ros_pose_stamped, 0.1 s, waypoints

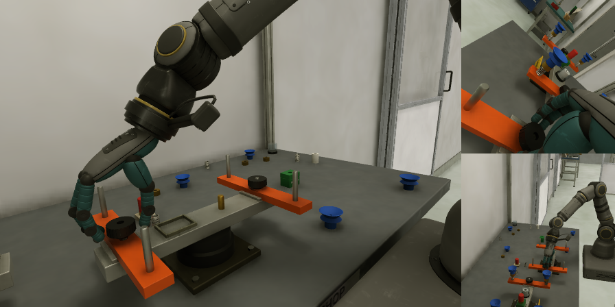R 367 305 97, 0 -1 -100, 26 97 -1, 38, tips 12 14 104, 18 65 105, 3 65 106. Base. Camera 58 380 247, 76 -61 -23, -63 -77 -6
pose: {position: {x: 0.3674, y: 0.3053, z: 0.0974}, orientation: {x: 0.130, y: 0.991, z: -0.007, w: 0.001}}
gripper: {position: 0.0383}
thumb: {thumb_x: 0.0123, thumb_y: 0.0139, thumb_z: 0.1043}
index: {index_x: 0.0176, index_y: 0.0647, index_z: 0.1053}
middle: {middle_x: 0.0031, middle_y: 0.0649, middle_z: 0.1058}
base: {forward: 0.0000, left: 0.0000, turn_left: 0.000}

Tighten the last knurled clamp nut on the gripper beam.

pose: {position: {x: 0.3681, y: 0.3041, z: 0.0989}, orientation: {x: -0.183, y: 0.983, z: -0.003, w: -0.001}}
thumb: {thumb_x: 0.0118, thumb_y: 0.0136, thumb_z: 0.1043}
index: {index_x: 0.0177, index_y: 0.0647, index_z: 0.1053}
middle: {middle_x: 0.0031, middle_y: 0.0647, middle_z: 0.1057}
base: {forward: 0.0000, left: 0.0002, turn_left: 0.001}
